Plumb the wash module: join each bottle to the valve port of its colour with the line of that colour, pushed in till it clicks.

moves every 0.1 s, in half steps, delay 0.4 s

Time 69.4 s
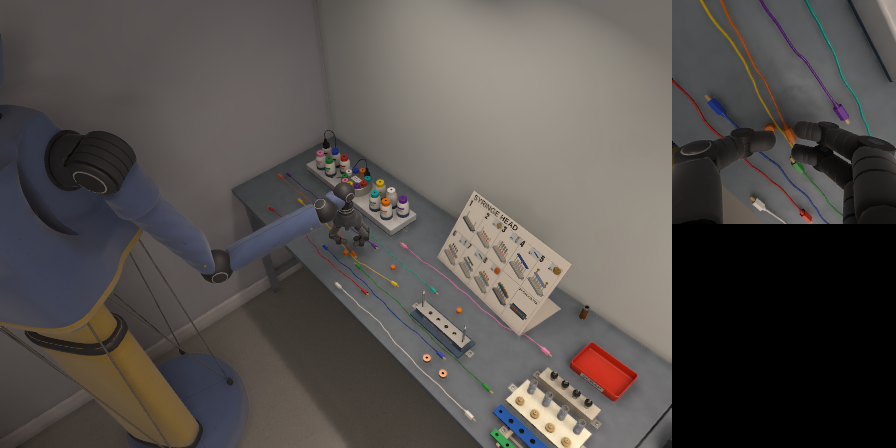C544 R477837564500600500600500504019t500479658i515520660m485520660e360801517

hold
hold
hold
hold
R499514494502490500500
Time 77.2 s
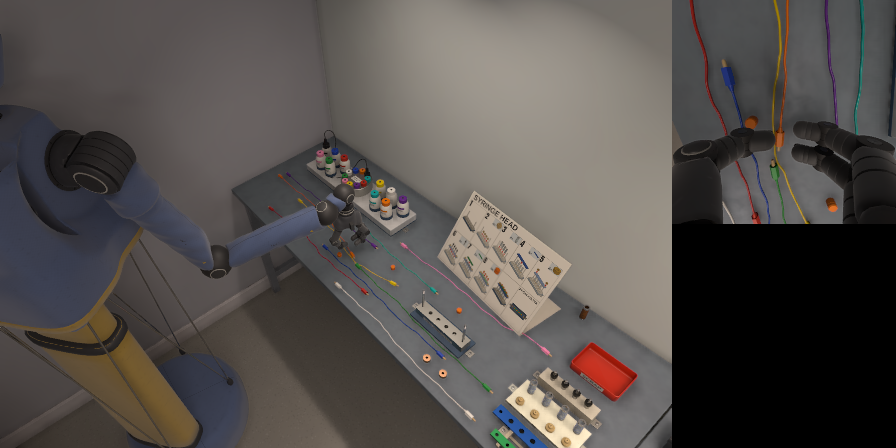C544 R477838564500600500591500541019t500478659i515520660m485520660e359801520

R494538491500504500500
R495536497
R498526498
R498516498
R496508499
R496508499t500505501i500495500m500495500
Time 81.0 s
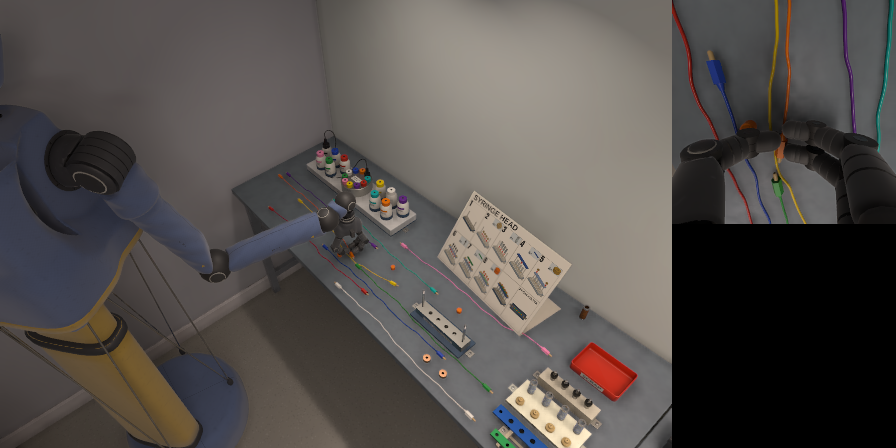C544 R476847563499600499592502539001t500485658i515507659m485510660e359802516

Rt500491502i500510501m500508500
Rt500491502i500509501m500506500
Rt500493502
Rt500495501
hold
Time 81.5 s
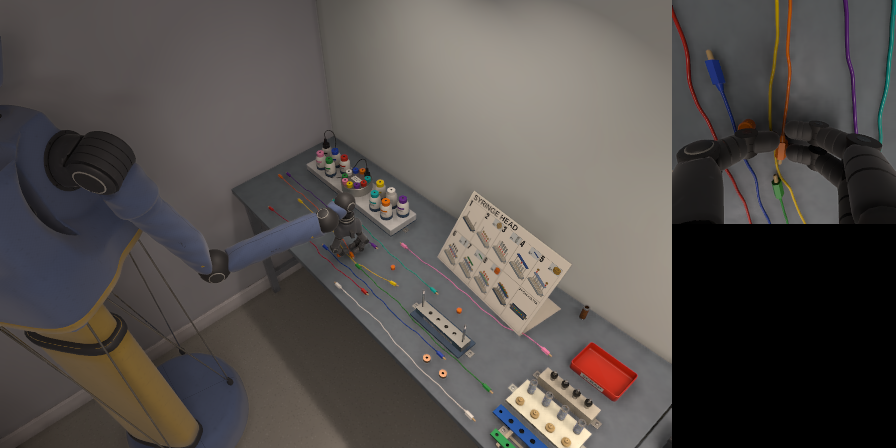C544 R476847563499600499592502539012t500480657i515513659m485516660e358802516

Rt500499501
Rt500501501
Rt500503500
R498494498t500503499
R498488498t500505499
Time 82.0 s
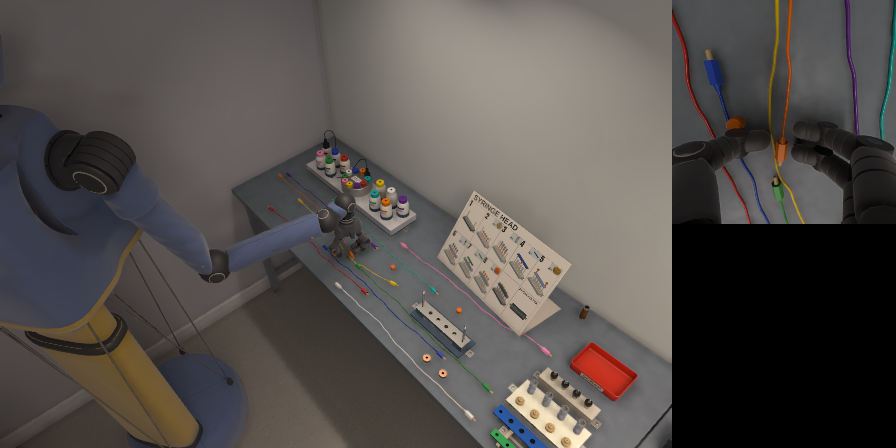C544 R476848563499600499592501539025t500472659i515520660m485520660e358802516

R500482498
R498474500
R496466501
R494464501
R496466501
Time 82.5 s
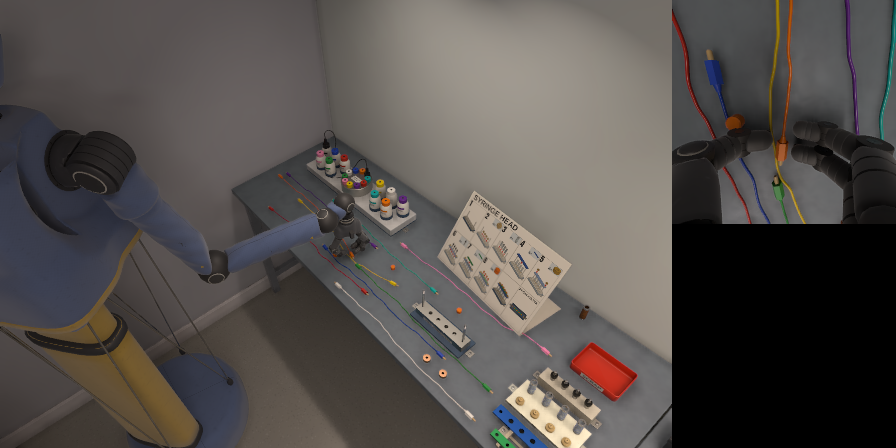C544 R476847563499600500592501539020t500477659i515520660m485520660e358802516

R496474501500502500500
R496482501
hold
hold
hold
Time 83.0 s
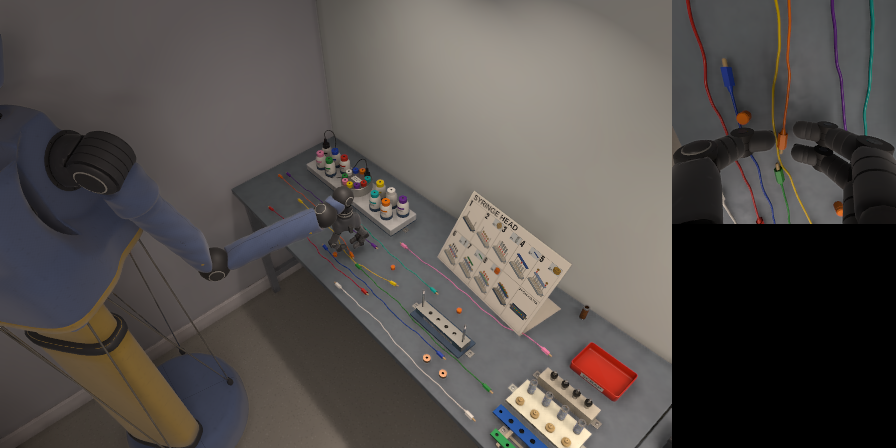C544 R475839563500600500592501539019t500479659i515520660m485520660e358802519

R498496498
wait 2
R499516496502504498500
R501534494502506498500
R500542492500506500500
R501536494
R497528497
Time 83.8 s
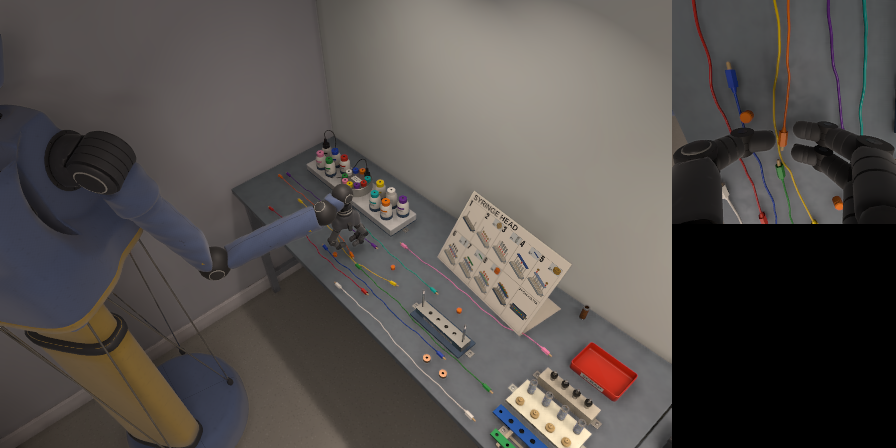C544 R475839563500600500593500537019t500479659i515520660m485520660e357802518

R498516500
R498506500
hold
Rt500503501i500496500m500496500
Ri500495500m500495500
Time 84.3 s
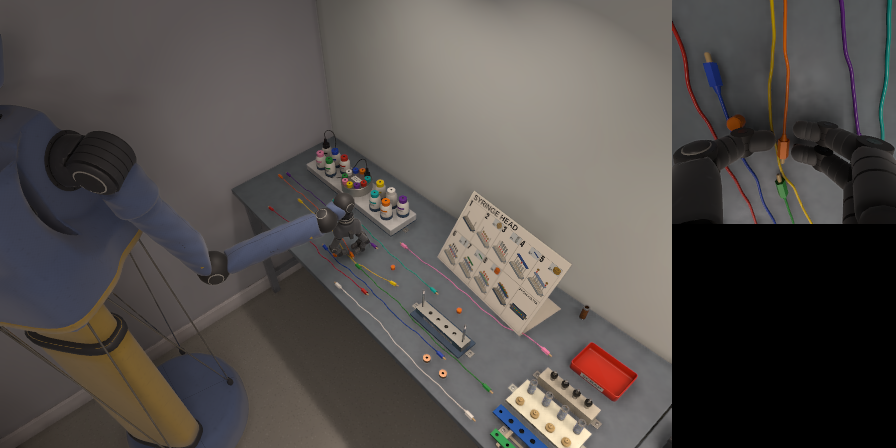C544 R476848562500600500594500535019t500479659i515520660m485520660e357803514

Rt500503501i500495500m500495500
Rt500497501i500495500m500495500
Ri500495500m500495500
Ri500495500m500500499
R496500499i500495500m500501500
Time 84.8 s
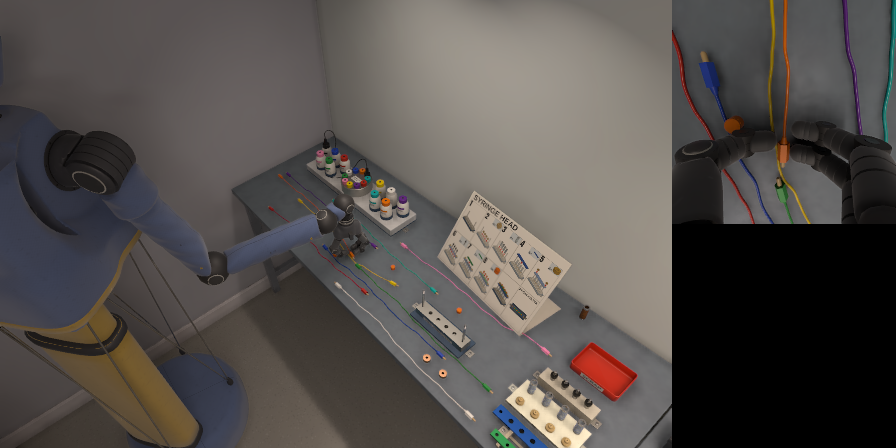C544 R476849562500600500594500535012t500482658i515515660m485516660e357803514

Ri500495500
Ri500495500
Ri500495500
Rt500503500i500498498m500497498
Rt500504500i500499498m500496498
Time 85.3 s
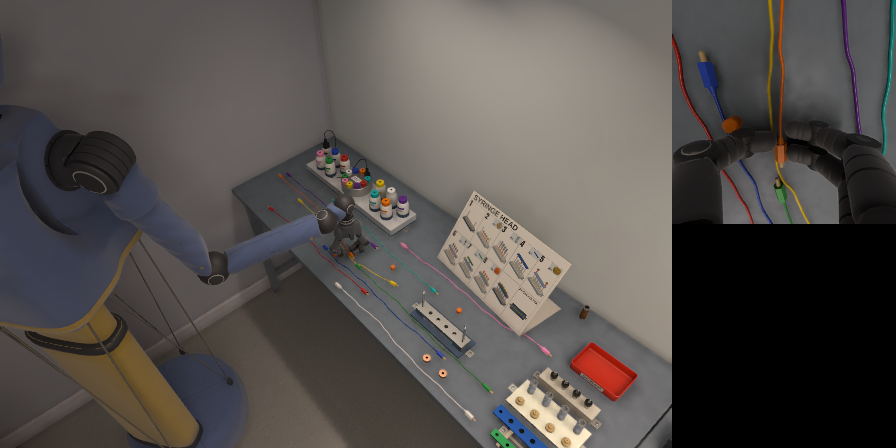C544 R476849562500600500594500535008t500480657i515508660m485514660e357803514

Rm500496499
hold
Rt500503500i500499500
Ri500498500m500496499
Rt500504499
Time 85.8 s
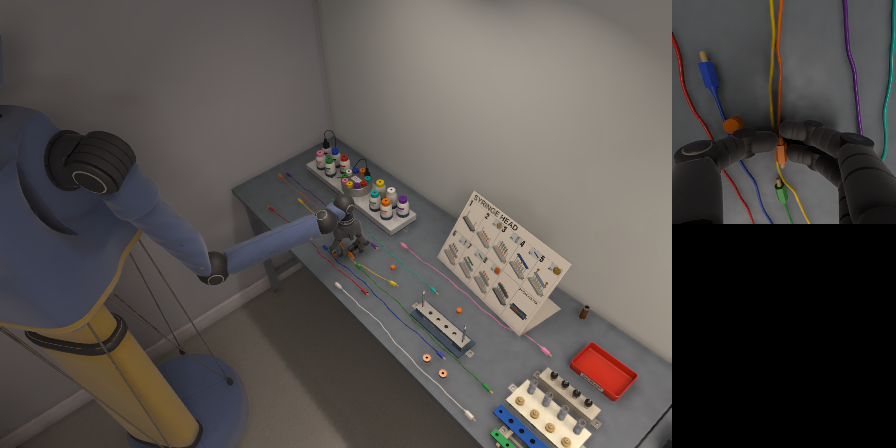C544 R476849562500600500594500535003t500483657i515504659m485513659e357803514

Rt500505499i500497499m500495498
Rm500494498
Rt500506498i500497498
Ri500497498m500493497
Rt500507497i500496498
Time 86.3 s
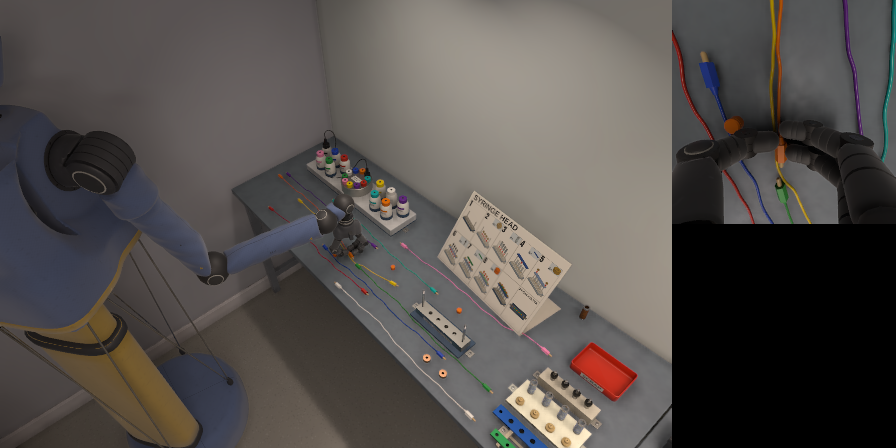C544 R476849562500600500594500535002t500483657i515503659m485512660e357803514

Rt500508497m500493497
Ri500496498m500492497
hold
R498498498t500509495i500495497m500491496
R498482500502502498500
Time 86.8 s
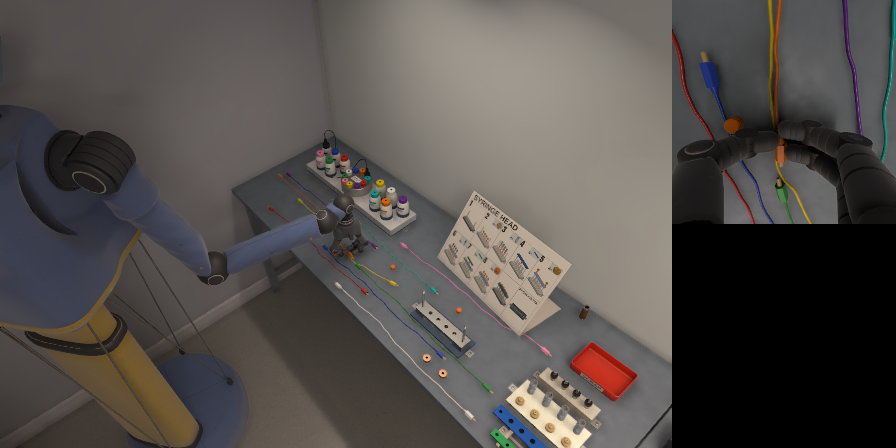C544 R476849562500600500594500535001t500483658i515502658m485512660e357803514

R498460500503502495500t500510495i500494497m500490496
R498428502508506490500t500511494m500491496
R500404508512510481500
R501398514517516474500t500513493i500493496m500490495
R501402516524520468500
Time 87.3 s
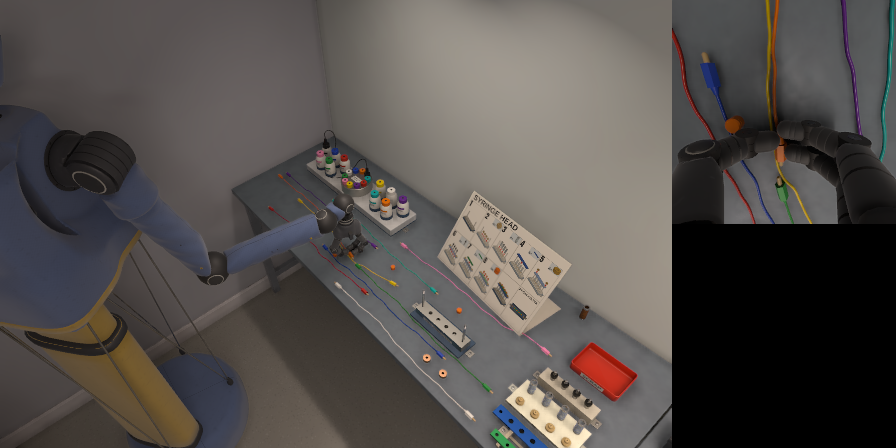C544 R476845563501600501594498534000t500484659i515501658m485510660e356803515

R506412519527522465500t500514492i500492496m500489495
R507422521530524467500
R509432521532524469500t500515491i500492495m500487494
R511440522536524468500
R513446524536524470500t500516490i500492494m500486493e455508473
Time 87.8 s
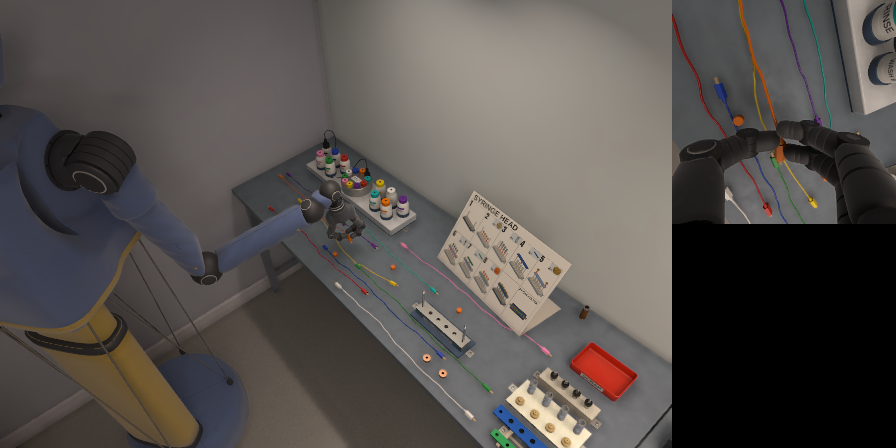C544 R477822567524596515595474519000t500484660i515500659m485511660e346805514

R514450526539522471500e456506475
R518456527541522473500t500517489i500491494e450502496
R518462527544522474500
R521466530544522478500t500518488i500490493m500484492
R523470532545520480500
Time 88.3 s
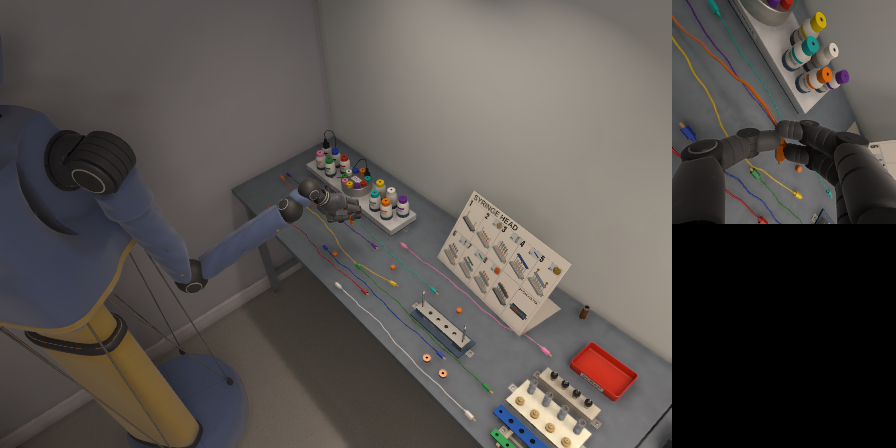C544 R482805574554578533584448486000t500485660i515500659m485511660e335807507

R527478531545518482500
R531484532548518484500t500519487i500489492m500483491e480496523
R536488533550516487500e503502497
R540496534551512491500e511498512
R545506539550510495500t500520485i500488491m500482490e517490539
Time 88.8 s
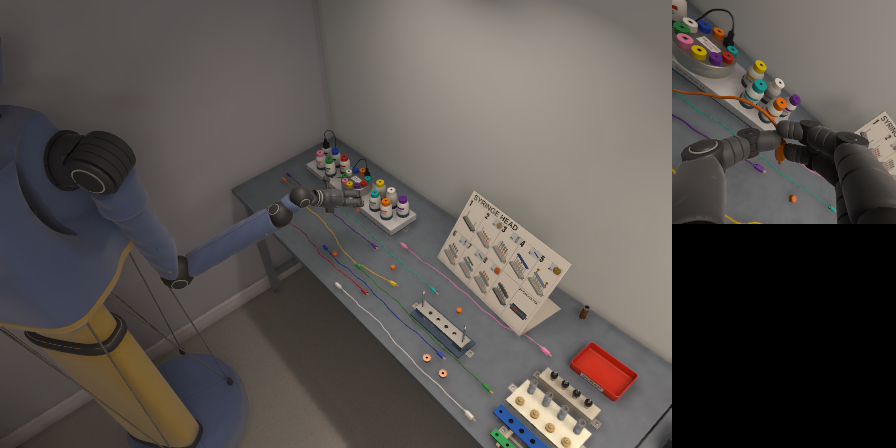C544 R489796582574550545567446450000t500485660i515500659m485511661e321805519

R550516544549510500500e527488551
R554524544544508503500
R553532538536506505500t500521485i500487491m500481490
R545534529524504505500
R536532523515502505500t500522484i500487490m500480489
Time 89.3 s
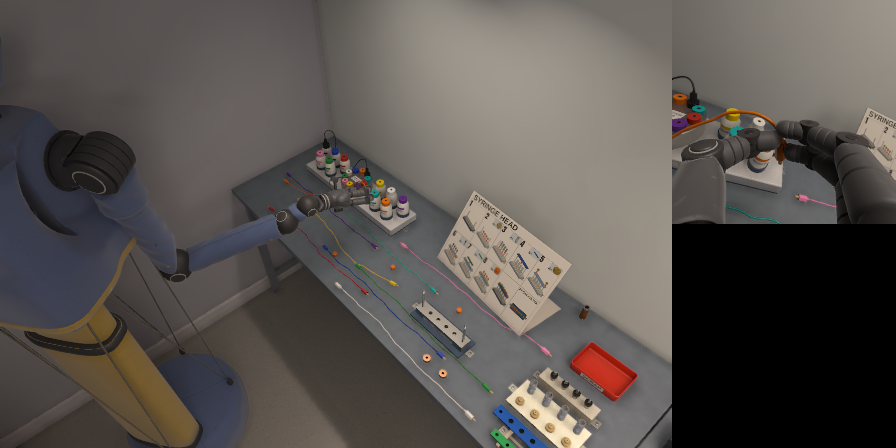C544 R501795592583522551556471422000t500485660i515500659m485511660e324803526

R523522513
R514512509t500523482i500486489m500480488
R505506503
hold
hold
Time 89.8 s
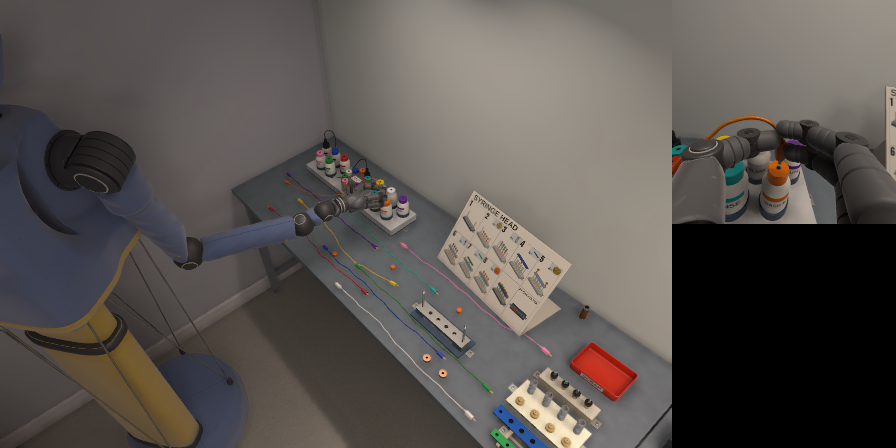C544 R514803601585512552553493415000t500485660i515500659m485510660e333801533

hold
hold
hold
hold
hold
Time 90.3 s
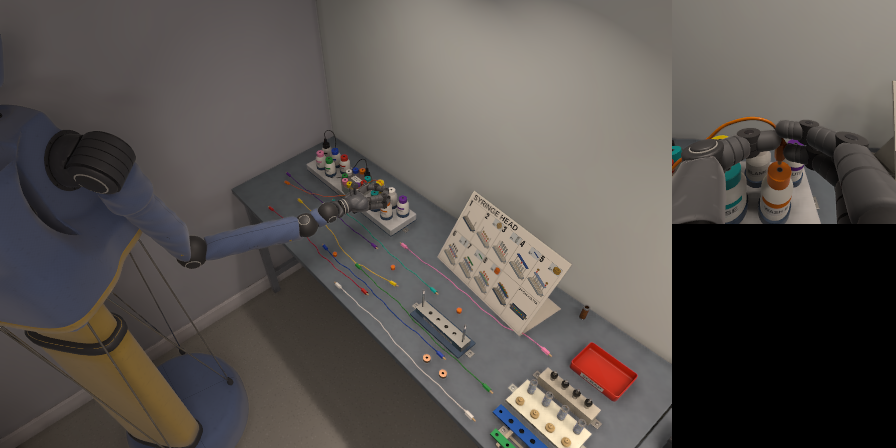C544 R515805602585512552553493415000t500485660i515500659m485510660e334801534

hold
R498496498502500500500
R500500498504502501500
R502502498505502503500
R502504498505500505500
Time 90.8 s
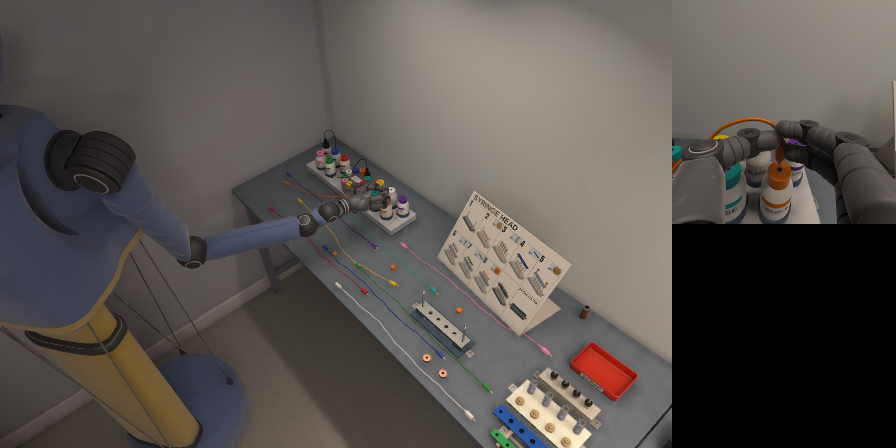C544 R515805602585512552553493415000t500485660i515500659m485510660e334801534

R501504496505500505500
R501504496
R502502498502500502500
R500504498
R498506498
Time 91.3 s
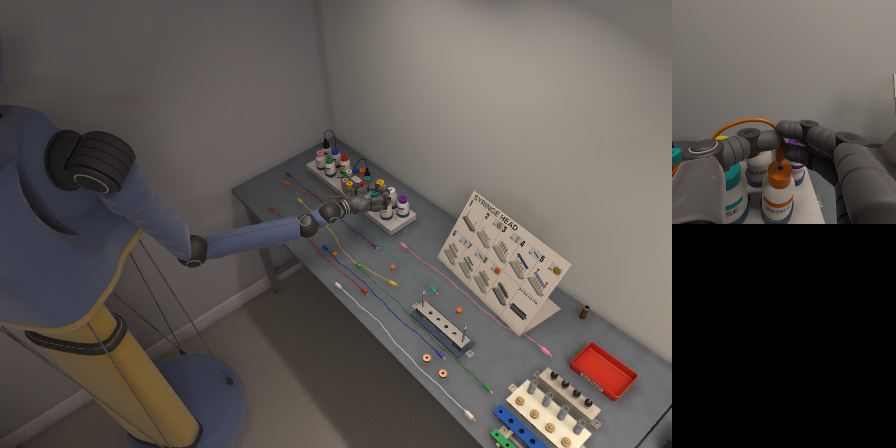C544 R516807602585513552552499415000t500485660i515500659m485510660e335801535

R498506498
R498508500
R496510501
R496512501
R496514501
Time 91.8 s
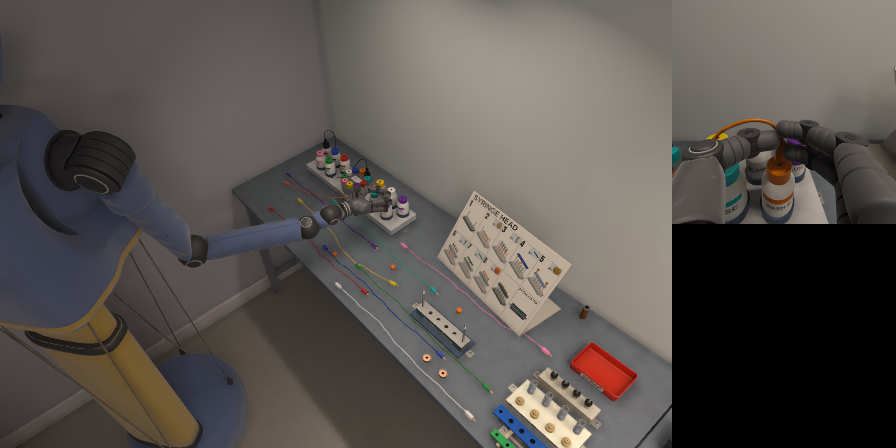C544 R517809601585513552552500415000t500485660i515500659m485510660e335801534

R496516501
R496520501
R498518500
R498518500
hold
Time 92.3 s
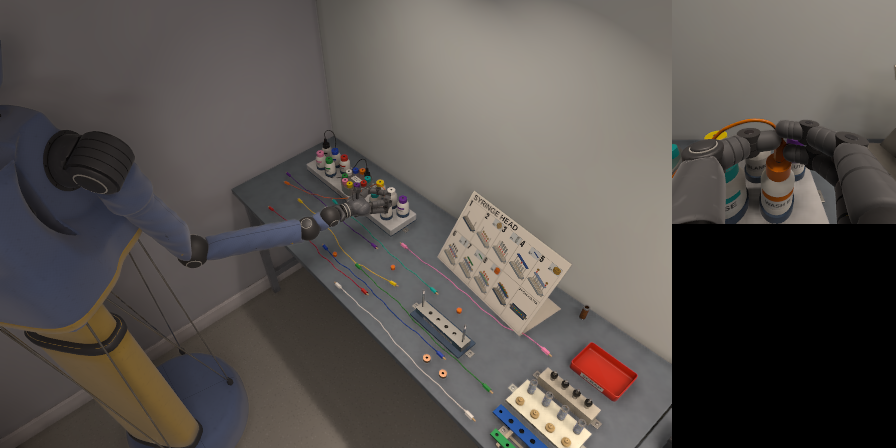C544 R517811601585513552552500415000t500485660i515500659m485510660e336801534

hold
R497508503t500523483
R497500503t500518488i500493494m500486493
R495498503t500504495i500509499m500500498
Rt500496498i500518501m500508500
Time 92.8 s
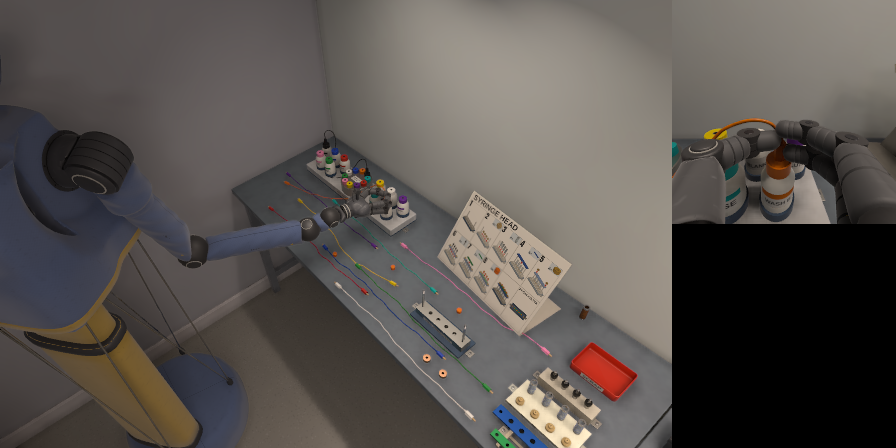C544 R517811601585512552552500415000t500485660i515500659m485510660e336801534

Rt500494499i500519502m500508501
R496496499t500494500i500512502m500508502
Rt500497500i500504500m500503501
R498494498
Rt500501500
